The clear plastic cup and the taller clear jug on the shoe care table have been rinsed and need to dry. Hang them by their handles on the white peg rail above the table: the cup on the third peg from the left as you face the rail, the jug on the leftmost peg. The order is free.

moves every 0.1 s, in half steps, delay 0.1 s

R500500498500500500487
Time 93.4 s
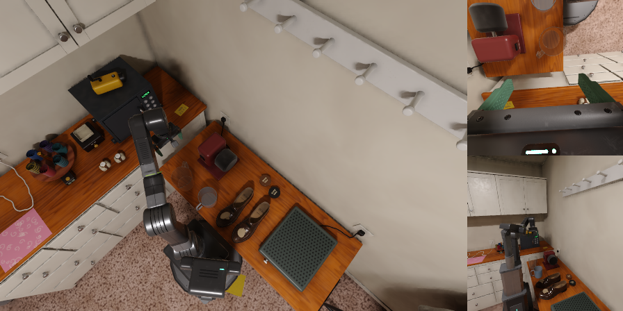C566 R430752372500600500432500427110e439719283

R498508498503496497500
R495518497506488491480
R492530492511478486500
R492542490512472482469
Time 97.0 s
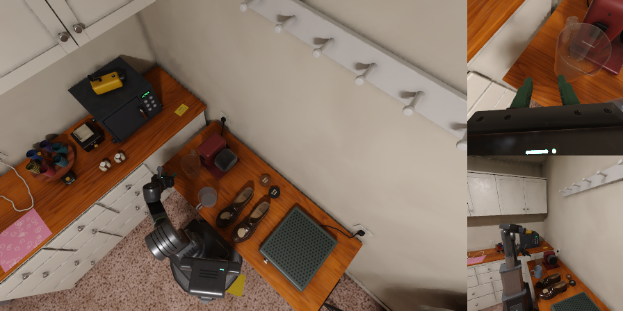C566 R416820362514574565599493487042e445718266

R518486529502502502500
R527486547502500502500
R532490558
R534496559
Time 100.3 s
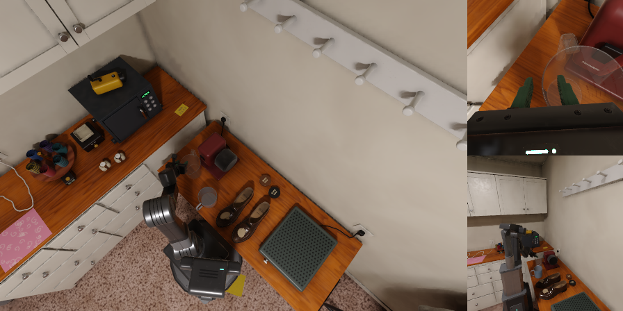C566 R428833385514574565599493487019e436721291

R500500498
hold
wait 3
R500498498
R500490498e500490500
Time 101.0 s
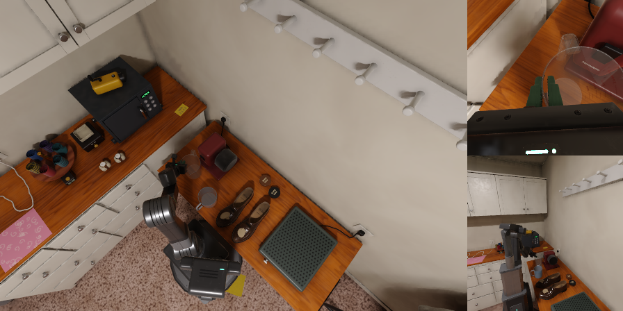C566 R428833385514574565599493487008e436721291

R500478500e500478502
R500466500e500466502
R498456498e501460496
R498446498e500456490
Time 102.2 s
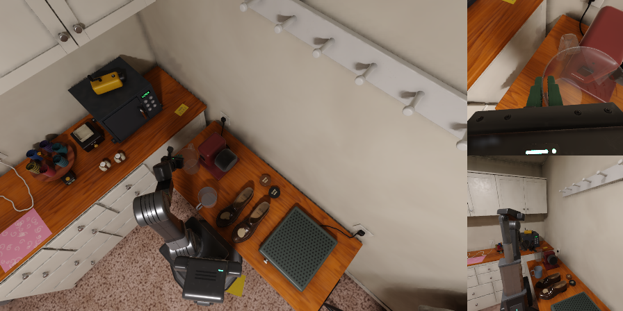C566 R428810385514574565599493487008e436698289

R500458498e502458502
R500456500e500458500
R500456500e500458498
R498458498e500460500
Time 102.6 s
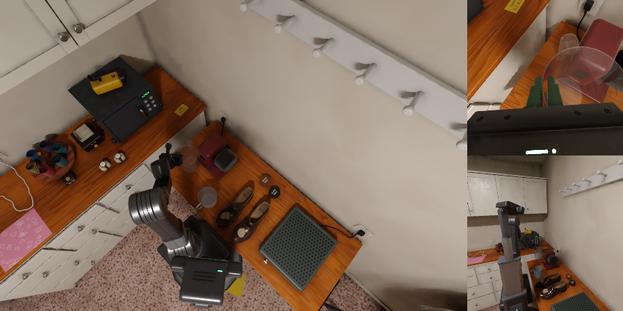C566 R428799385514574565599493487008e436687289

R498458498e500458500
R500458498e500458500
R500460498e502458500
R500460498e502460502
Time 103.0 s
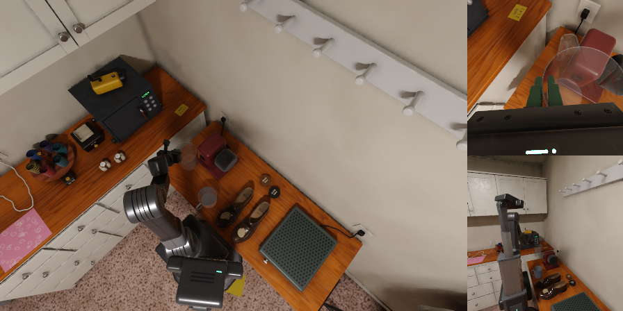C566 R428790385514574565599493487008e436678290

R500466498e501460506
R500474498e500466510
Re500482508
R498496500
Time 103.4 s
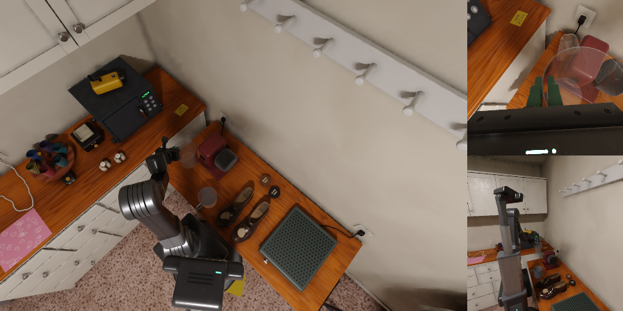C566 R428784385514574565599493487008e436672291

hold
R500496498
hold
hold
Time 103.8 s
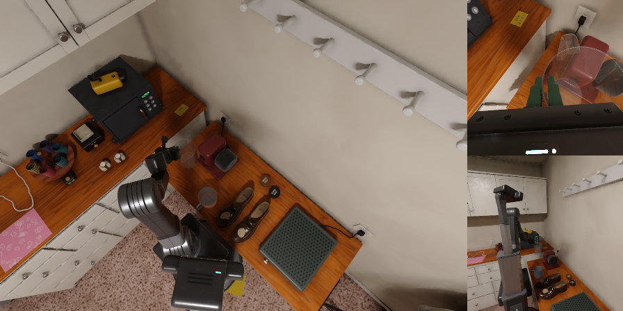C566 R428784385514574565599493487008e436671291

R502490498503506505500
R506478501508516512500
R512464501512528521500
R516454501514538530500
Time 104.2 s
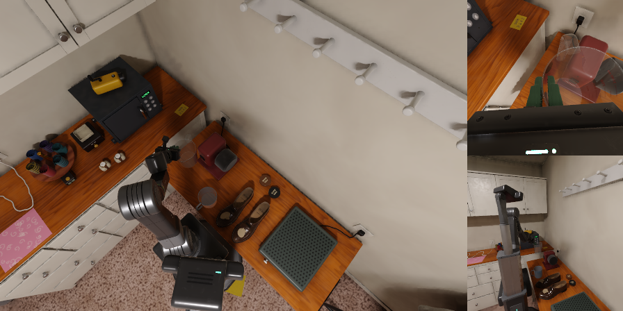C566 R429781386515573567598500479008e437671288

R518446500515544534500
R520444500516546538500
R522444503518546541500
R524444503518548541500
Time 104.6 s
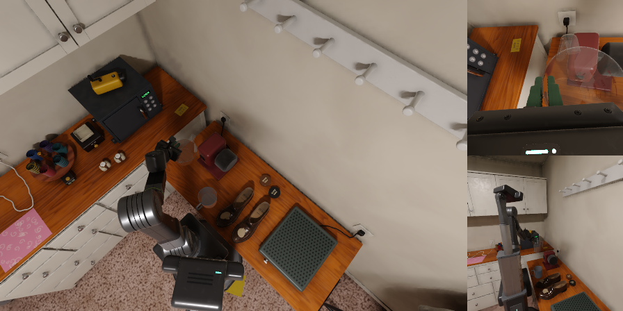C566 R433770386517570570582530450008e440669279

R524444503518548541500
R522444503517546543500
R522446503517544543500
R522446503517544543500
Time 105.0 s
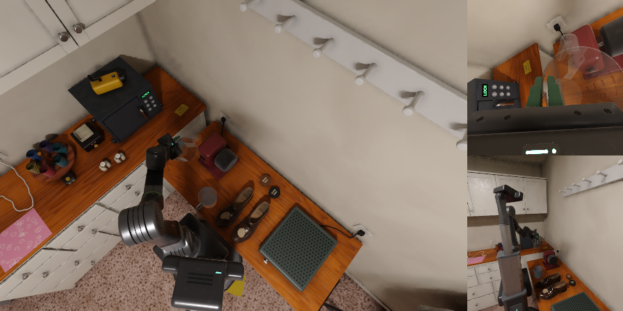C566 R438758387520566572546559433008e442669271

R522448501517544545500
R521448498516542547500
R519448498516542549500
R519450498514542548500
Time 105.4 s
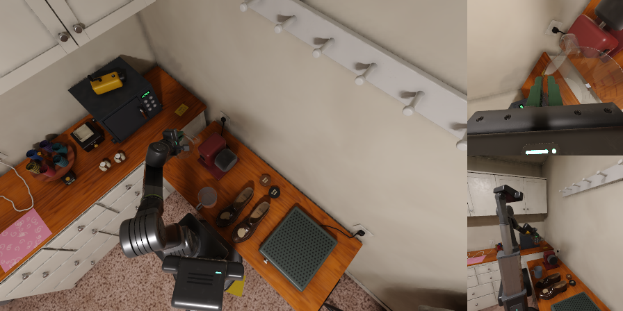C566 R442749387521565573506574433008e444669265

R519452498514542548500
R521452497514540548500
R519454496514540548500
R519454498514540550500
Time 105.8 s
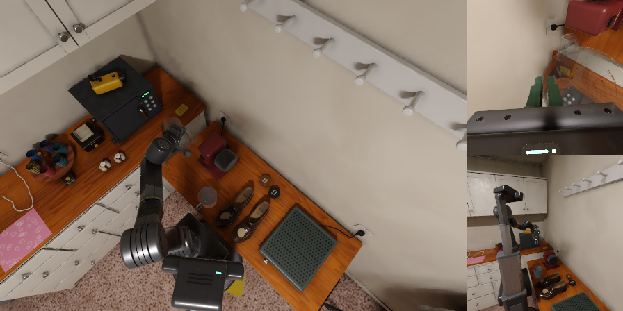C566 R447738387520564574458574447008e445669259

R518454500514540550500
R519452498514538550500
R517452498513536552500
R517452498513536554500
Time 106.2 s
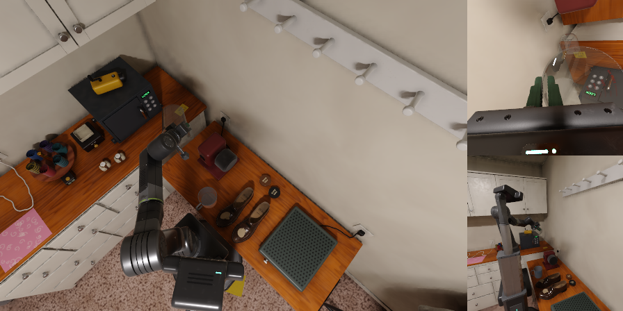C566 R451729387518564575421555472008e446670254

R518452500511538554500
R518452502511536552500
R516450501513536552500
R516450500513534554500
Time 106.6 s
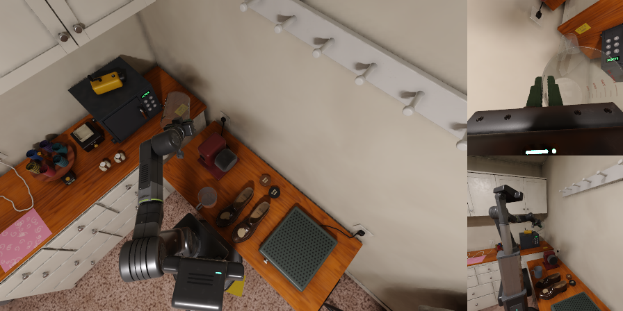C566 R456717387512563576401515504008e445670250

R516450500512532556500
R518450502510532556500
R516448503510532556500
R516448503510532556500
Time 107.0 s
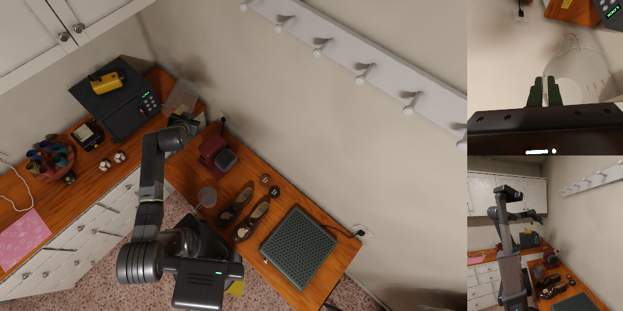C566 R459708387507561579406477526008e444670249

R516448501510530557500
R516446501510530557500
R518444504510528557500
R520444504510526557500
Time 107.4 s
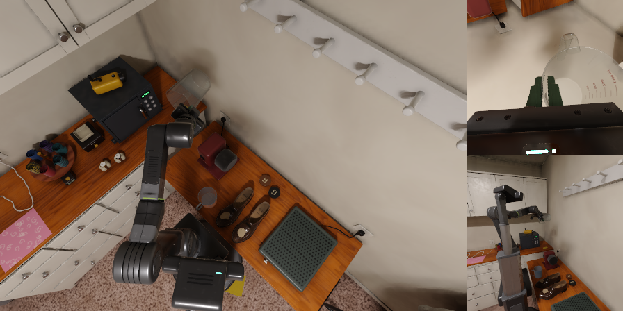C566 R463697388500557582433439542008e442670249

R520444504510526557500
R520440504509526559500
R519438506509524559500
R521438507511520560500
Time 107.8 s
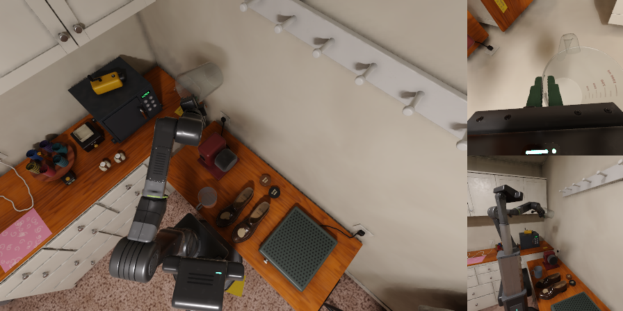C566 R467684389493550586475415547008e440670251

R521436507511518562500
R519434506509518561500
R519432508509516561500
R521430509509512563500
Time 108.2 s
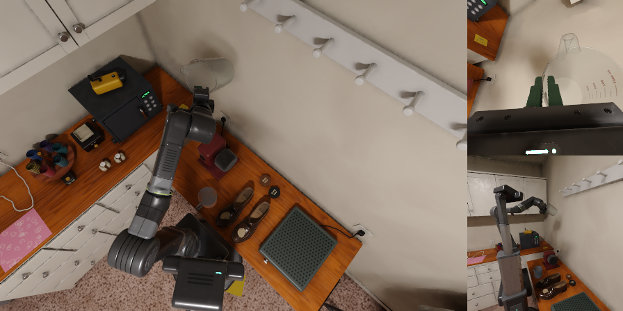C566 R472671390486539591523412541008e439669256

R525428508509510563500
R527430508509508563500
R525426506509504563500
R528424504506500565500
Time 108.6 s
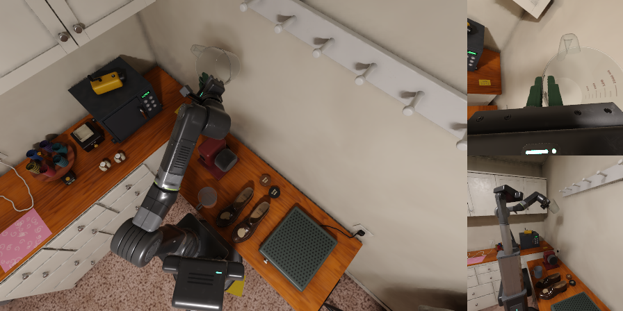C566 R478654392476523594569436533008e441669264

R528420502507498563500
R531418501507494563500
R529422498506490559500
R527430500505488552500
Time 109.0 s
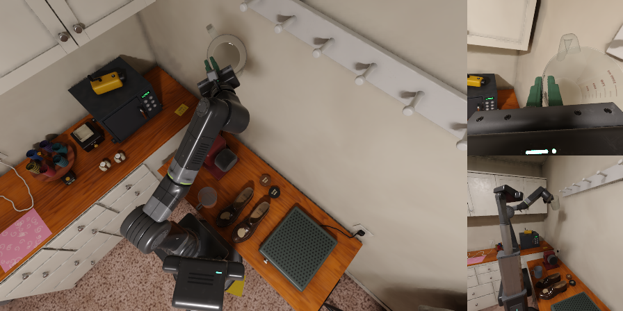C566 R484639393468508594589469533008e445669271

R520440500505488544500
R516450500504488538500
R513460497504490529500
R509470496502492521500
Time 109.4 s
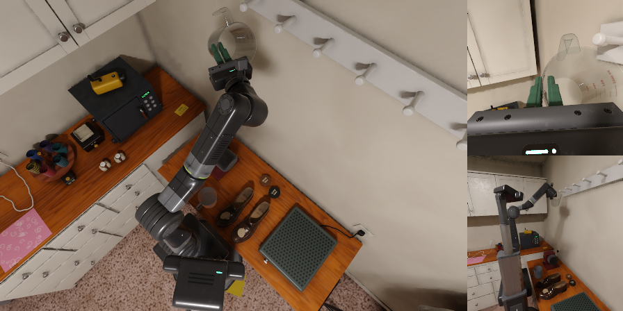C566 R490626393459493591591501541008e453670279

R503480497502494511500
hold
R497496497502500500500
hold
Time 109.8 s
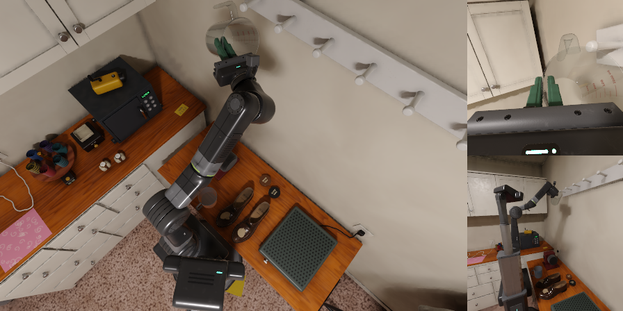C566 R492622393456488589589509545008e456670281

hold
R498500500500500500500
R500498502
R510496508
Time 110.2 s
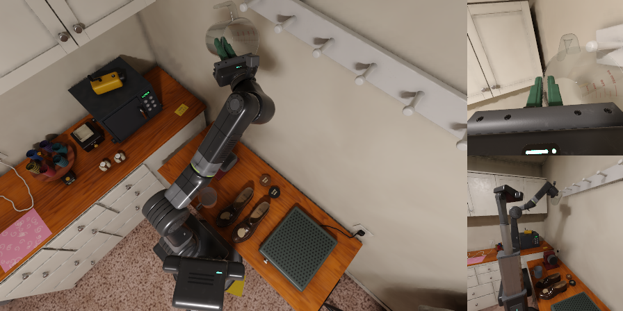C566 R492622393456488589589510545008e456670282

R520496513
R525498516
R522498513502502500500
R520500513
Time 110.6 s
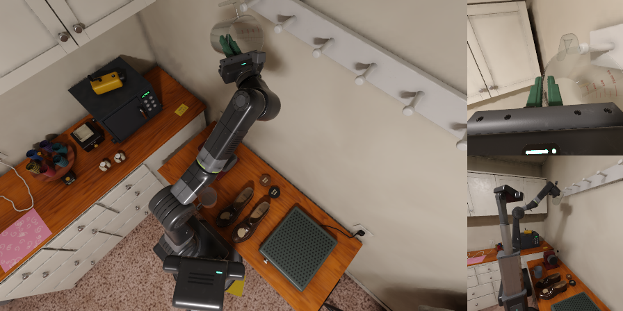C566 R496621395456488589589510545008e460671285

R520500513
R521502515
R521500515
R522500513
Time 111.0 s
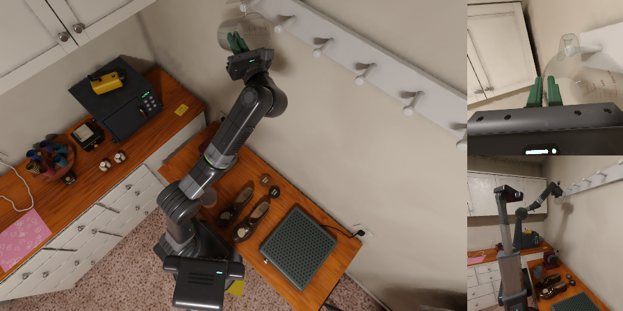C566 R501622399457488589589510544008e465673289

R520502513
R513508515
R503512515
R493512513
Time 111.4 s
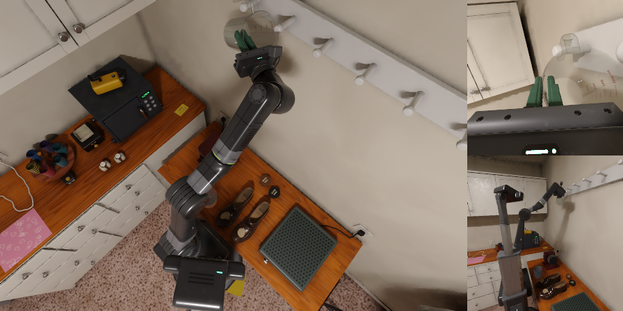C566 R506623402457488589589510544008e469675293

R490512508
hold
hold
hold
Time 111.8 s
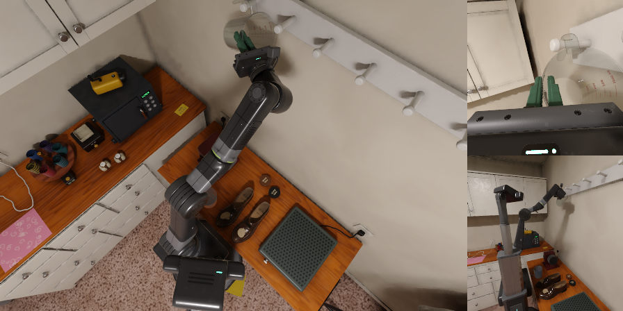C566 R505626404457488589589510544008e468675293

hold
hold
hold
R494498499
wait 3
R496498499500500500534
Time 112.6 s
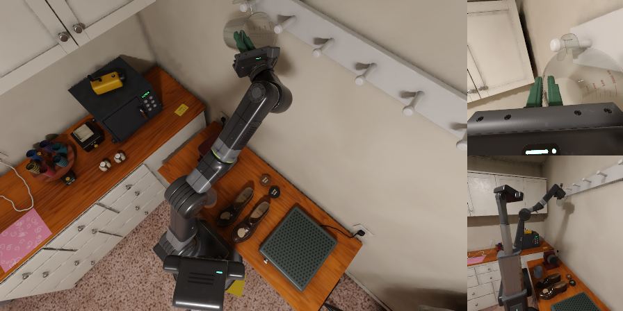C566 R505626404457488589589510544008e468675293

hold
hold
hold
hold
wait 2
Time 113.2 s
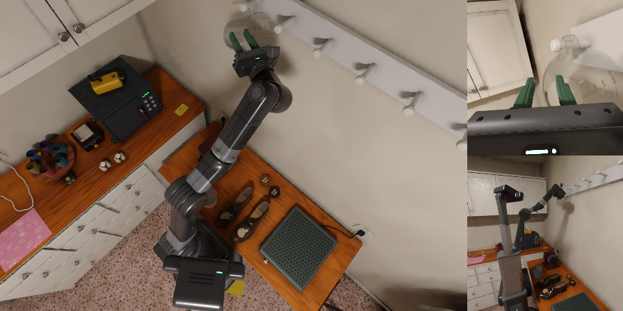C566 R505625404457488589589510544042e468675293

hold
hold
hold
hold
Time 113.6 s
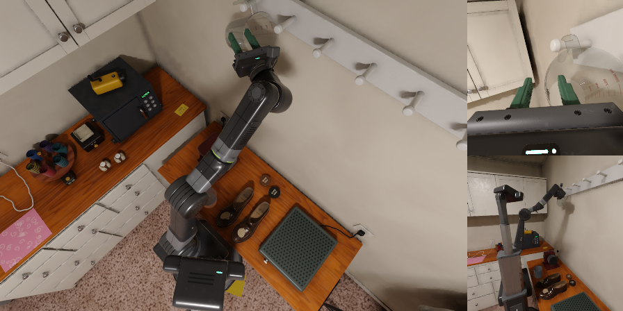C566 R505625404457488589589510544042e468675293

hold
hold
R503496484
R513494468
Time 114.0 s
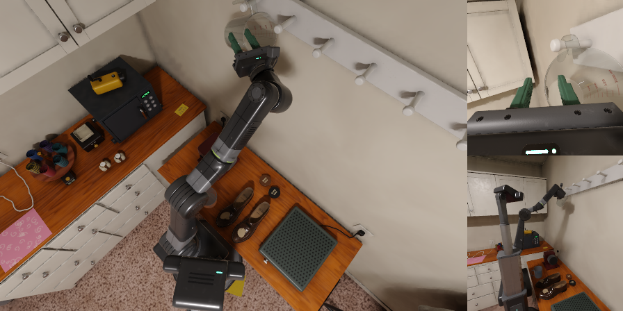C566 R505625404457488589589510544042e468675293

R524490448
R529490433
R531496417498502498500
R527506408497504497500
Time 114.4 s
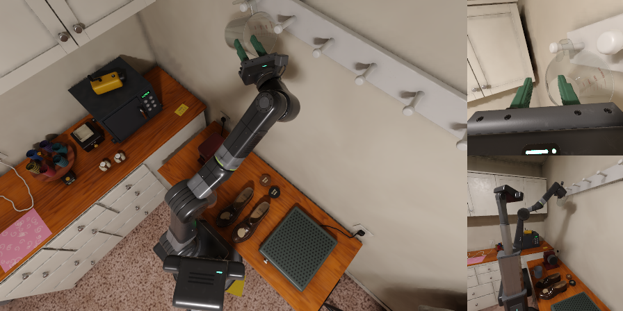C566 R510624394457488589589510544042e469674289

R507540422493510494500
R488578444490514490500
R474598461489516485500
R474604470487516483500
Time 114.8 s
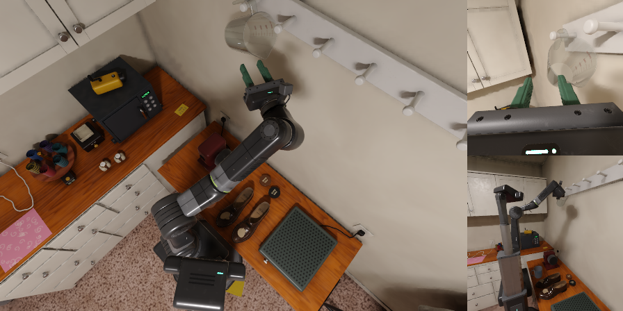C566 R513635377464495593593507536042e454669275

R473606472486512480500
R473608472486510479500
R473606472485508476500
R472606469485506476500
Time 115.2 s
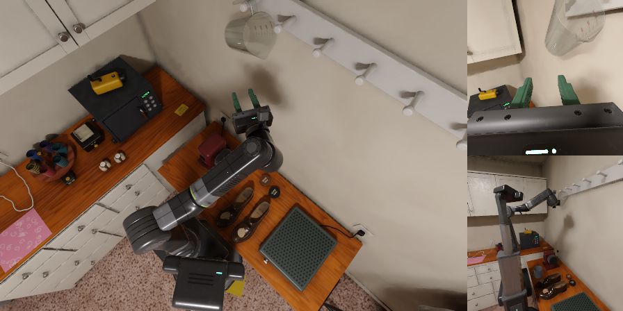C566 R508659370474507596596496527042e440669266

R472606469485504476500
R473606472483502476500
R473606472483500476500
R473606472483498476500
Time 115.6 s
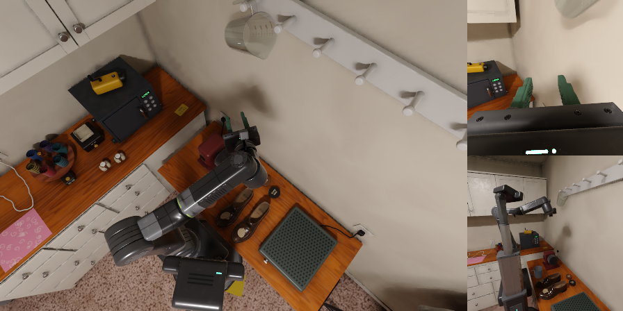C566 R502682364479522595595482525042e432669260

R475606472481496475500
R475608472481492475500
R475608472481490475500
R475608472481488475500
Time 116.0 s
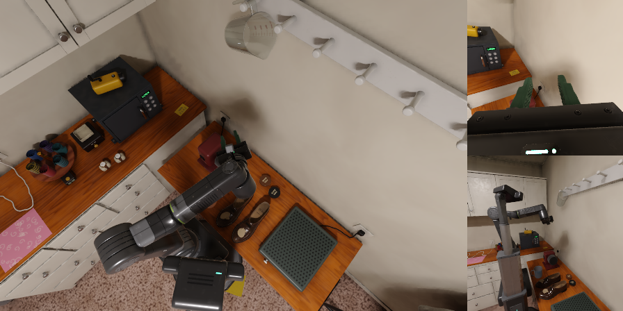C566 R498702359481536591590470531042e428670258

R477608472480484477500
R477610472478482477500
R479610475478480479500
R477610474478478479500
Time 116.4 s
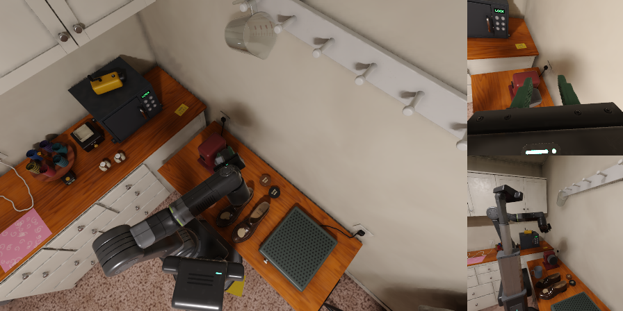C566 R492729352478554581578459548042e429670257

R477610474478474481500
R477608472477472483500
R479608473479470485500
R479606473479466485500
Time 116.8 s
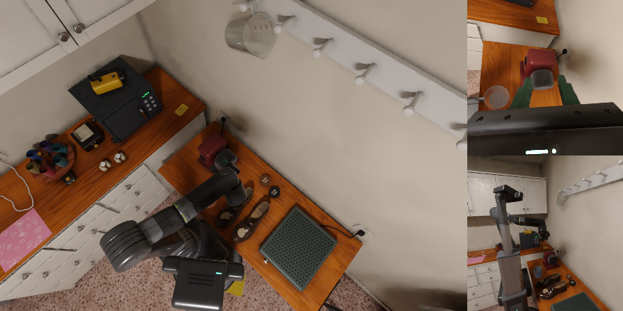C566 R488753346472569567561459568042e436669262

R479602475478464487500
R481598475480464489500
R481596475481464494500
R482592478480464496500
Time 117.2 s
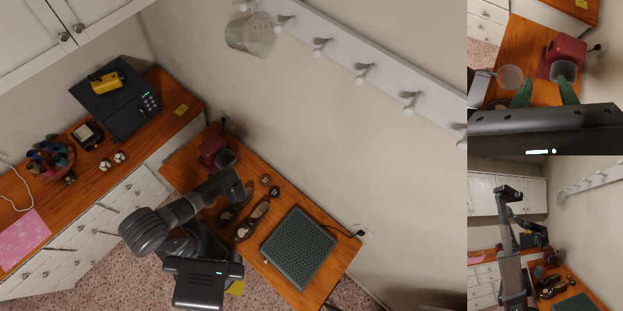C566 R484775341463580547536466587042e448669273

R482590478480462496500
R482586478482462496500
R481584475484462499500
R481580473485462501500
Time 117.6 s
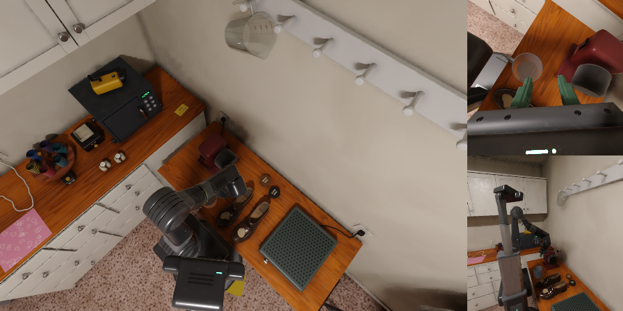C566 R480795336455586523509478597042e461672289

R483578474485460503500
R483576474485460503500
R485574476487462505500
R485570476489462506500
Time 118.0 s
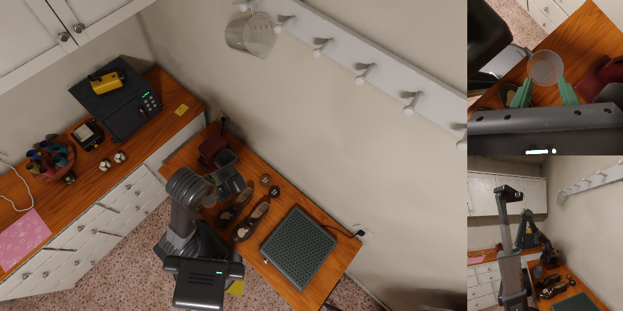C566 R477812331449586499480489597042e472680308

R488564479490464506500
R489556483493470505500
R493548486495474505500
R493540486495478505500
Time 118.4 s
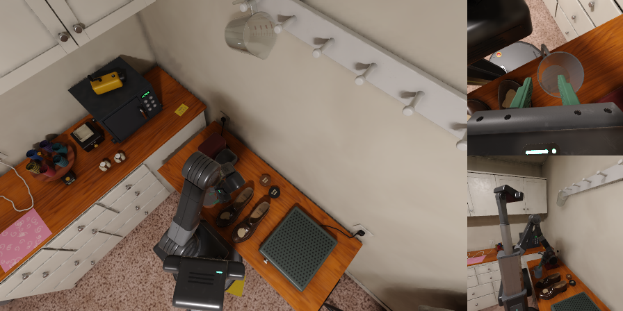C566 R475824327448583482459493591042e477688320

R494530489495484503500
R495522493498490502500
R497510495500494502500
R498502498
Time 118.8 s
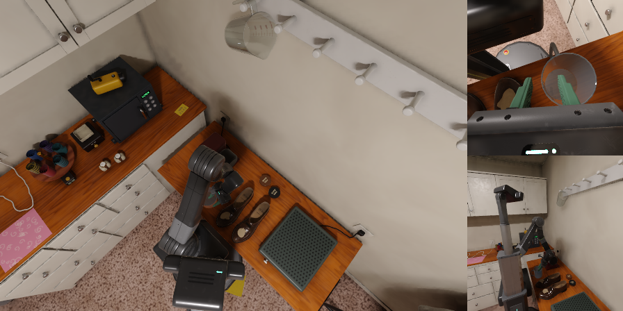C566 R474832325448581473447495585042e480695329

hold
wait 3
R500500500
hold
hold
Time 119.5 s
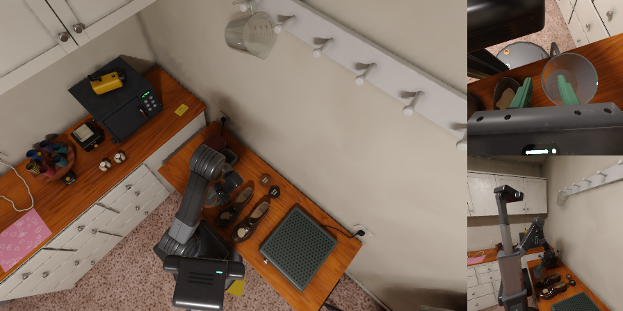C566 R474832325448581473447494585042e480696329

hold
R493520494
R490542492
R488550491
R488544491
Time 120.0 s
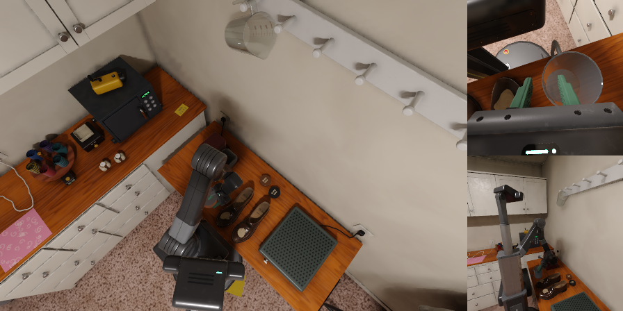C566 R473837324448581472447494585042e482699332

R490534492
R493524494
R495514497
R496504499
